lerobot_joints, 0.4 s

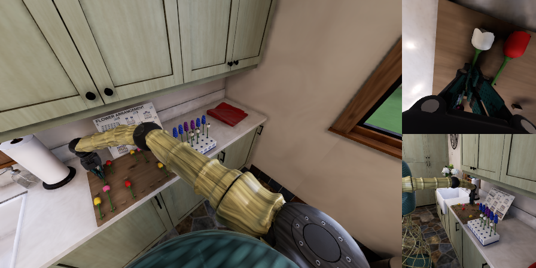R joints 88 -12 59 41 118 75 40, 869 228 36, -12 -2 -99, 13 -99 0, 5. Torso joints 832. Base. Camera 123 -45 770, 65 -41 -64, -53 -85 0
{"j1.pos": 88.2, "j2.pos": -11.8, "j3.pos": 58.7, "j4.pos": 40.6, "j5.pos": 118.1, "j6.pos": 74.7, "j7.pos": 39.7, "grip.pos": 4, "t1.pos": 831.6, "forward.pos": 0.0, "left.pos": 0.0, "turn_left.pos": 0.0}

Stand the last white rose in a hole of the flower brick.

{"j1.pos": 95.8, "j2.pos": -7.2, "j3.pos": 56.9, "j4.pos": 56.4, "j5.pos": 112.7, "j6.pos": 64.4, "j7.pos": 50.2, "grip.pos": 0, "t1.pos": 831.6, "forward.pos": 0.0, "left.pos": 0.0, "turn_left.pos": 0.0}
